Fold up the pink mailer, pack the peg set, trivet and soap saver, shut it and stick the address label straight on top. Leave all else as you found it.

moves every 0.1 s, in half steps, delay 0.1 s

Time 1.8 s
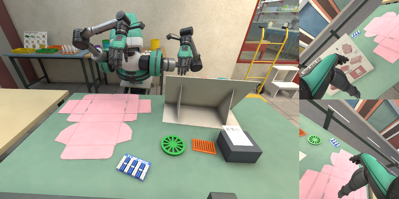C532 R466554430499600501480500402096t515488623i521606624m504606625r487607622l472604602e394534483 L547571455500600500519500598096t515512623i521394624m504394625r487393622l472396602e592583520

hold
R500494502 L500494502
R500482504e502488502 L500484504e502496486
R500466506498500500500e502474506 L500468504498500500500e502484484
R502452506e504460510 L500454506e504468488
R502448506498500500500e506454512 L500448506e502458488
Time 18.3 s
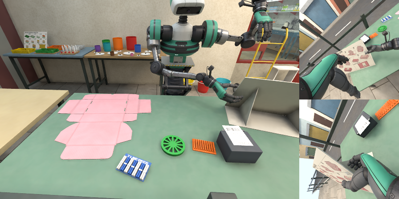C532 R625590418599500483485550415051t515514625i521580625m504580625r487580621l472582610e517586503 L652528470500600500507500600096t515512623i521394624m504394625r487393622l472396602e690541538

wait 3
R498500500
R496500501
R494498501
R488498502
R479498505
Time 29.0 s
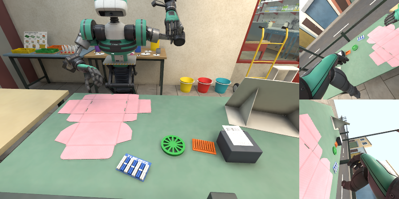C532 R427581415522571433593463491052t515513625i521580625m504580625r487580621l472583609e348583512 L529528485500600500499500600096t515512623i521394624m504394625r487393622l472396602e561541557

R434552536554502508500e478488502
R432548532552506510500e480488502
R434542530548508510500e484490500
R440534528542510508500e486490502
R450528526536508508500e488492502
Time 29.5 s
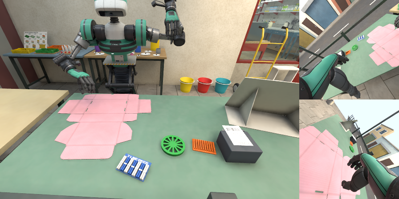C532 R411594426517594471594476477052t515513625i521580625m504580625r487580621l472583609e343581513 L529528485500600500499500600096t515512623i521394624m504394625r487393622l472396602e561541557

R458520522528506508500e490492500
R466514518522506506500e492494500
R474510514518504504500e494496500
R484506512512502504500
R492502506506502502500
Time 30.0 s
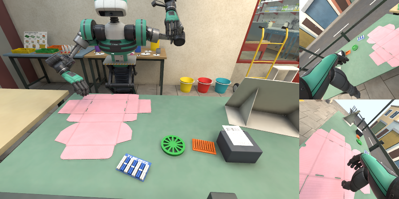C532 R400600432511599494594488467052t515513625i521580625m504580625r487580621l472583609e340579514 L529528485500600500499500600096t515512623i521394624m504394625r487393622l472396602e561541557

hold
hold
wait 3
L502502500
L504506496500502502500
L508514490502504504500
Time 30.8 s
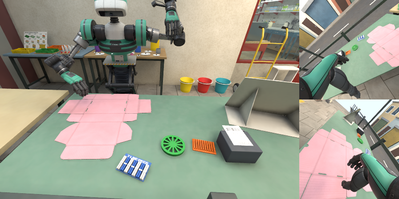C532 R399600433510599496594489466052t515513625i521580625m504580625r487580621l472583609e340579514 L529529485500600500499500600096t515512623i521394624m504394625r487393622l472396602e561541557

L514522482502506506500e496522496
L518532476502508508500e494532494
L518542468502512510500e492540492
L516556462502516512500e490544492
L512564456502518514500e486554484
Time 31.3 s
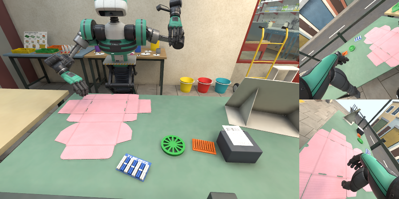C532 R399600433510599496594489466052t515513625i521580625m504580625r487580621l472583609e340579514 L532537479493600502507498600096t515512623i521394624m504394625r487393622l472396602e560547556

L506576450502522514500e482560478
L494584442500526514500e476562470
L478594436498530512500e470562466
L462598430498532512500e466562458
L442602428496536510500e462560452
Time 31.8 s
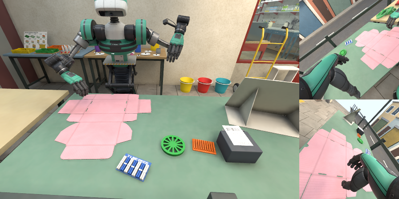C532 R399600433510599496594489466052t515513625i521580625m504580625r487580621l472583609e340579514 L530557465482598506530500595096t515512623i521394624m504394625r487393622l472396602e555562550

L424602428494538508500e456558446
L406596428490542506500e452552444
L390590432488544504500e448544440
L380582440488544500500
L374572448486544496500
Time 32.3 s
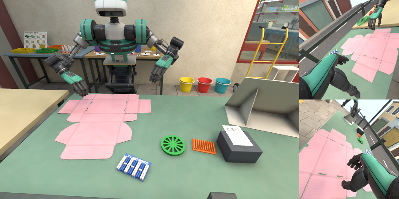C532 R399600433510599496594490466052t515513625i521580625m504580625r487580621l472583609e340579514 L507582446479597507562507578096t515512623i521394624m504394625r487393622l472396602e545575535

L374562456486542496500
L378552466484540494500e454514450
L388544474484536494500e460506456
L402536482486534494500e464502462
L416528486486528494500e466502466
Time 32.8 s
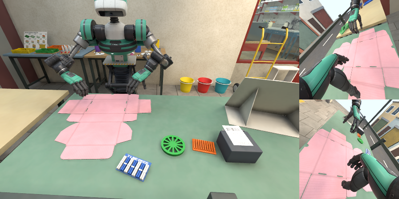C532 R399600433510599496594489466052t515513625i521580625m504580625r487580621l472583609e340579514 L477596436486599502586511550096t515512623i521394624m504394625r487393622l472396602e532579520

L434520490488522494500e474500474
L452514496492516496500e482500482
L472508498494510498500
L488504500
hold
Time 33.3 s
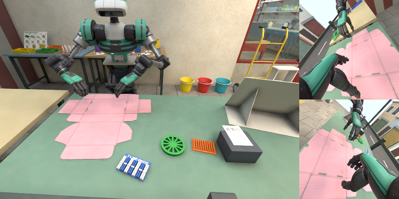C532 R399600433510599496594489466052t515513625i521580625m504580625r487580621l472583609e340579514 L463600434490599496593510535096t515512623i521394624m504394625r487393622l472396602e526579514

hold
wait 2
Li499500500m500513500r500505501
Li497500500m500539491r500528499l501515506
Li495500500m501556468r501560477l505546502
Li495500500m502544454r502557452l507562477
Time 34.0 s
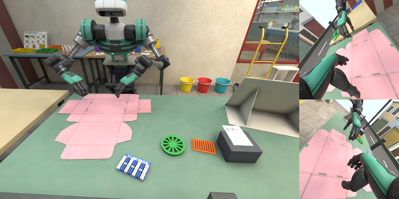C532 R399600433510599496594489466052t515513625i521580625m504580625r487580621l472583609e340579514 L463600434490599496593511535093t515512623i520394624m504412624r487404623l472400604e526579514

Lm502520462r505530449l506545454
Ll504516459
Lm500501494r500500490l501500482
Ll500498495
Lr500500499l500499497
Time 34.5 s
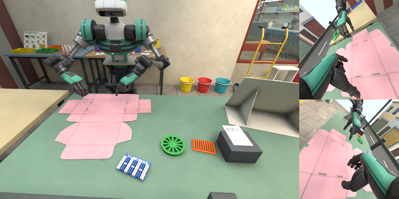C532 R399600433510599496594489466052t515513625i521580625m504580625r487580621l472583609e340579514 L463600434490599496593511535072t515512623i515395624m506456575r490460567l478462562e526579514

Ll501500498
Ll501500499
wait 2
Rt500497500i499505501m500494498r500499500
Rt500489501i498513501m500478487r501485494l501491500
Rt500480500i496520500m501467468r502467477l504473492
Rt500479498i495517498m502474460r502465458l507457469
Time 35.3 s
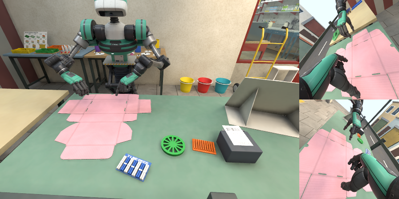C532 R399600433510599496594489466056t515506625i519590627m504563616r488569617l473576609e340579514 L463600434490599496593511535072t515512623i515395624m506457575r490460566l479461560e526579514

Ri496511497m501487470r501478458l504468455
Ri498504498r500493473l502487465
Rm501498493r501499491l500500482
Rt500499500m501500495r501500498l500502495
Rm500500496r501500498l500501497
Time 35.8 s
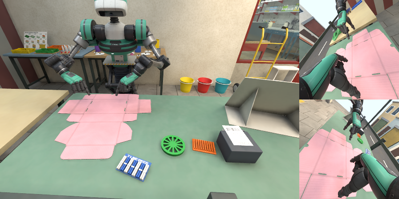C532 R399600433510599496594489466069t515488623i515602625m506543577r490540570l478538562e340579514 L463600434490599496593511535072t515512623i515395624m506457575r490460566l479461560e526579514

hold
Rm500500499r500501497
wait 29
Ri500501500 L502498498i500502501
R506494492500508500500t500506501i500495500 L510494486t500494502i500512502
R514490482500516500500t500511501i500489500 L518488470t500489501i500517499
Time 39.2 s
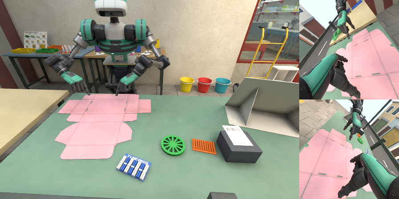C532 R399600433510599496593489466069t515488623i515601625m506543574r490541566l478539560e340579514 L464600434490599496593511535071t515512623i515396624m506457575r490460566l479461560e526579514

R520488476500518500500t500512501i500488497 L522486462t500489501i500513497
R520488474500518500500t500511498i500489490 L524488460500498500500t500490499i500510489
R524490470498520500500t500511492i501488483 L524492462t500491495i501511484
R530496462498520500500t501513484i501490486 L524498462t500489488i501510487
R534498458498520500500t501510485i501497492 L524500462t500488484i500503494
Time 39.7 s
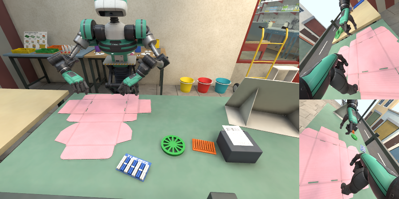C532 R405597426509599495587489451037t515509619i516579611m506543574r490541566l478539560e343579511 L469598424490599497593511535039t516494622i516422611m506457575r490460566l479461560e524575508

R536500456500518500500t500504491i500498498 L524504462t500490487i500502499
R536504456500518500500t500502498i500499500 L524512462500498500500t499499501i500504499m500500499r500500499l500500499
R534508456498518500500t499501501i500497500m500500499r500500499l501500499 L522520466t500494503i502510497m500500497r500500497l500500498
R534510458498520500500t500502499i500499500m500501500l501500500 L520524468t501498497i500499500m501500500r500501500l500501500
R532514460498518500500t500501500i500499500m500501500 L518526472t500495496i500502500m500500499r500500499l500500499
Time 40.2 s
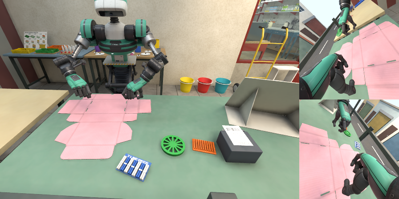C532 R414599415508599494578490438028t516516608i516575607m506543574r490541566l479539559e352578504 L475601415490599497593511536023t515482612i517430606m506456573r490460565l479461559e520571503

R526528468498516500500t500504499i500496499m500500498r500500498l500500499 L512532480t500505497i499495501m500500501r500500501l500500501
R518542478498514500500t500501499i500501500m500499500r500499500l500500501 L508540490498498498500t500501498m500500501
R512552486498512500500r500500501l500500501 L504544496
R510552488498510500500m500500501l500500501 L502546498t500499499r500500501
R506554494500508500500 L500546498
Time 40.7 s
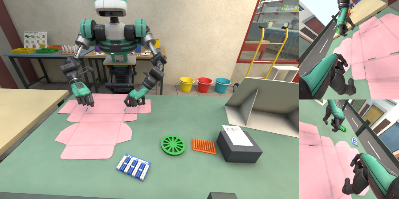C532 R419608408507599493569490428025t516519607i516575607m506543574r490540566l479539560e359578501 L477610411490599496592510537025t516481606i516425607m506457574r490460566l478461560e517571501

R502556498500506500500 L500546500
R500556500500506500500 L500546502
R500554500 L500544502
R500546502 L500538500
R500538502498502500500 L500534500
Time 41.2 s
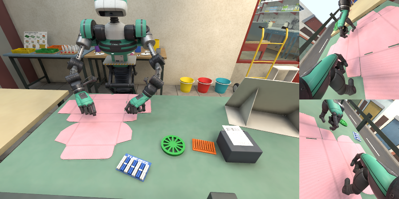C532 R420622408507600493566490425026t516518606i516575607m506544574r490540566l479539560e362582504 L477622411490599496592511537026t516481606i516425607m506457574r490460566l478461560e514573501

R500532500 L500532500
R500532502 L500528502
R500520500 L500516502
L500506500
Rt501500500
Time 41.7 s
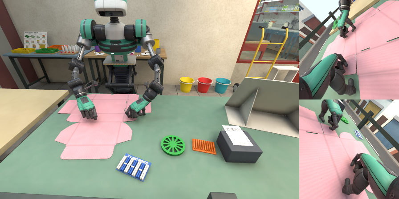C532 R420628408507599492565489425026t516518606i516575607m506544574r490540566l479539560e364584505 L477628411490599496592511537026t516481606i516425607m506457574r490460566l478461560e512574501

R498508500 L500502498
L498502500
R500514500 L492504502
R500518500 L484504502
L480504502t501500500
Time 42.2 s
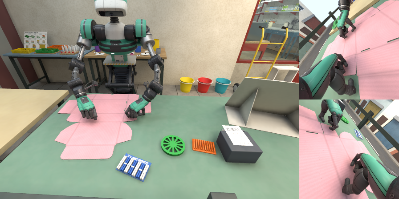C532 R420628408507599492565489425026t516519606i516575607m506544574r490540566l479539560e364583505 L476628411490599496592510537026t516482606i516425607m506457574r490460566l478461560e512575501

R500520500 L482504498
Rt501499501 L488504498
L490504496
hold
hold
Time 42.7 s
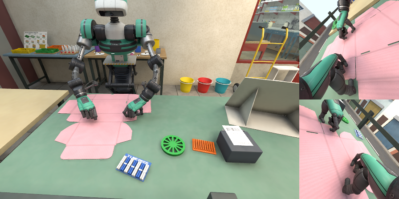C532 R420628408506599492565490425025t515519606i516575607m506544574r490540566l479539560e364583505 L474628412491599496592510537027t516482607i516425607m506457574r490460566l478461560e511575501

Rt502499501 Lt502499500
Lt502498500
hold
L492502498
L490496498
L490490498500500504500
L490482498500500506500t502497499
Rt502499501 L490472498496498510500t503496498
L486466498494498516500
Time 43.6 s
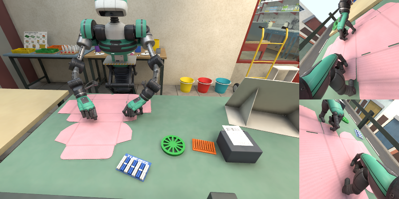C532 R420628408506599492565490425026t516519606i516575607m506544574r490540566l479539560e364583504 L473626412489599496592512537027t515483608i516425607m506457574r490460566l478461560e511575502

L482464498492500522500t503495498
L478462498492500524500
L472464498492500526500t503495498
L468466500490500528500
L462472500490500530500t503496499
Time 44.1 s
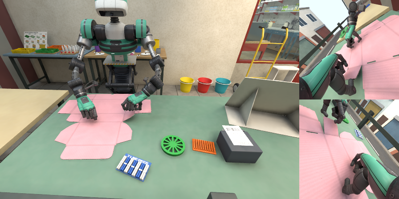C532 R420628408506599492565490425026t516518606i516575607m506544574r490540566l479539560e364583504 L471616412473596489589529536026t516482606i516425607m506457574r490460566l478461560e514578505

L458478500490500528500
Rt503499502 L452486498492500526500t502500500
L450496498494500520500t502501501
L448506498t501503502
L448518498500500498500t500505502
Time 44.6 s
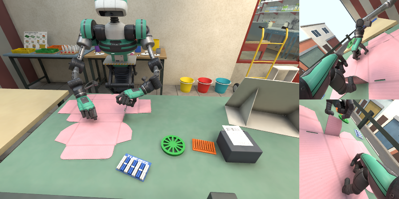C532 R420628408506599492565490425026t516519606i516575607m506544574r490540566l479539560e364583504 L461608412453586481580551532020t518476604i516425607m506457574r490460566l478461560e511582508

L448522496504500486500t499504502e486496490
Rt502499502 L452526496508500476500t499503501
L460534496512500472500t498502501
L466540496512500470500
R500520502t501499502 L472542494512500470500
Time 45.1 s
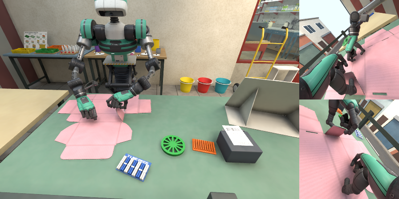C532 R420628407506599492565490425026t517518606i516575607m506544574r490540566l479539560e364583504 L449614412465593486586538534026t517482607i516425607m506457574r490460566l478461560e506581505

L480542494510498472500
L488536496508498478500
L496530498506500484500
L498524498504500490500
L498518496502500494500t500499500
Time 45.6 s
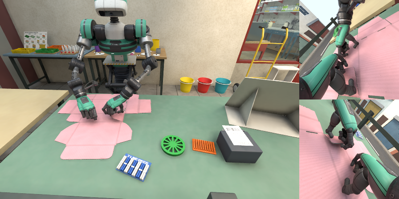C532 R420628407506599492565490425026t516518606i516575607m506544574r490540566l479539560e364583504 L445624412486599494592515537026t516482607i516425607m506457574r490460566l478461560e501577500

L500512496502500496500
hold
hold
L500504498
hold
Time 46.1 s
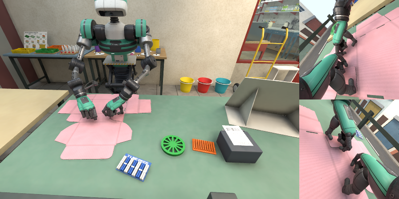C532 R420628407506599492565490425026t516518606i516575607m506544574r490540566l479539560e364583504 L445626412489599496592512537026t516482607i516425607m506457574r490460566l478461560e499576499

hold
L500506496
hold
L500506496
Lt499500500
hold
R500504502 L500488496
R500464502 L498446496
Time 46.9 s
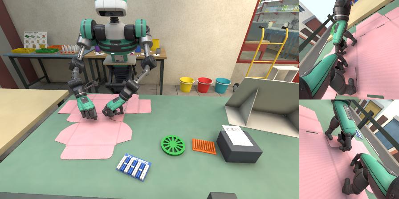C532 R420628407506599492565490425026t516518606i516575607m506544574r490540566l479539560e364583504 L445626412489599496592512537025t517481606i516425607m506457574r490460566l478461560e499576499

R500420500 L500404498500502502500
R498386502t500500499 L502384506
R500388516t499501498 L512392526500504500500
R500402540 L530420554t501500500
R502426566 L546452580502504500500
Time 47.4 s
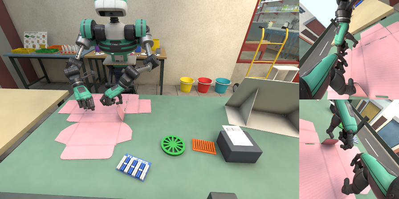C532 R420609409507599492565489425026t517518607i516575607m506544574r490540566l479539560e360580503 L446605413489599495593512535025t516481606i516425607m506457574r490460566l478461560e505573498

R502458590 L556480594502506500500e582528560
R502482606 L558494600502506500500
R502496614 L558500602504506500500
R502500614 L558502602504506500500
R502502612 L558502600
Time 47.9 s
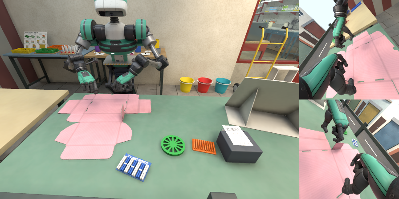C532 R420599431507599491565489425026t517519606i516575607m506544574r490540566l479539560e350585513 L459598436489599495594512532025t517481606i516425607m506457574r490460566l478461560e525580514

R502506612 L558506600502506500500
R502516612 L558512600502506498500
R502536600 L554532590504506498500
R502568572 L540566566504506500500
R502594542 L524598540502506500500
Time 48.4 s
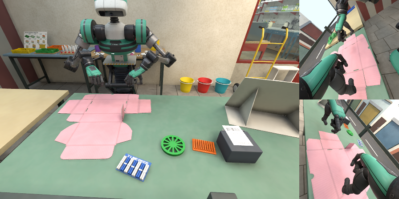C532 R420602458507599491565489425026t517519606i516575607m506544574r490540566l479539560e340590531 L474601460490599496595511528025t517481606i516425607m506457574r490460566l478461560e542579536

R500608516502498502500 L512614518
R500600504 L504604506502502498500
R498572500 L500572502
R500546502 L500542500
R500534500 L500530502
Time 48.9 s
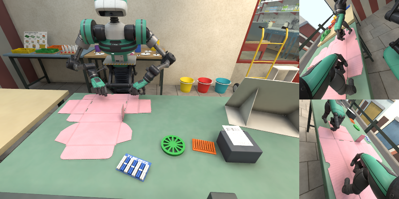C532 R420625463506600493565490425026t517519606i516575607m506544574r490540566l479539560e338592542 L477625466490599498596510526025t517481606i516425607m506457574r490460566l478461560e541582546

R500530502 L498526502
hold
R500516500 L500510498
Rt501498501
Lt500501501
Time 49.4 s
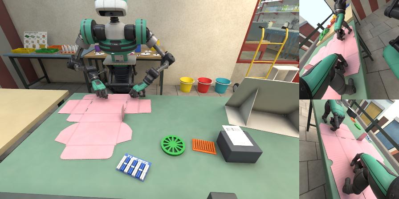C532 R420629464506599492565490425024t515520606i516575607m506544574r490540566l479539560e339593543 L477629466491600497596510526025t516481606i516425607m506457574r490460566l478461560e540583546

R500516500500500498500 L496508500
R500518500t501498501 L488504500
R498520498 L482502500
R498520498 L480502500t500501501
Rt502497501 L482502498
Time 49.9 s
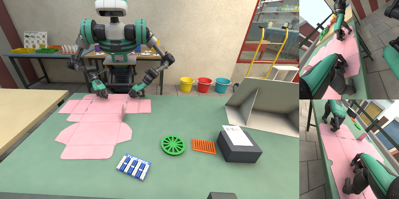C532 R420629464506599492565490425025t515519606i516575607m506544574r490540566l479539560e339593543 L475629466491600497596510526026t516482606i516425607m506457574r490460566l478461560e540584546

Rt501497502 L486502498
L490502498
hold
Rt502497502 Lt501499500
Lt501498499
hold
L494502498t501497499
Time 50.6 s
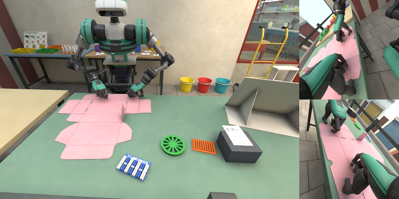C532 R420629463506600492565490425026t516518606i516575607m506544574r490540566l479539560e339593543 L473628466491600497596510526027t516483607i516425607m506457574r490460566l478461560e539584545

L492498498
L492492498
L490486498500500504500t502496499
L490476498498500508500
Rt502498502 L488468498496500514500
L486464500496500518500t502495498
L482462500496498522500t502494497
